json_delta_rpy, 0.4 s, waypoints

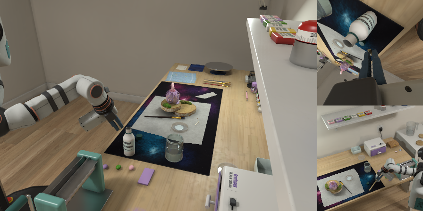R 433 -288 103, 46 17 -87, -89 11 -45, 7. Camera 189 -1035 585, 43 78 -45, 88 -47 2

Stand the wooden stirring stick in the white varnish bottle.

{"arm": {"position": {"x": 12.2, "y": -6.3, "z": 29.8}, "rotation": {"roll": -14.3, "pitch": -2.8, "yaw": 9.3}, "grip": 0.00}}
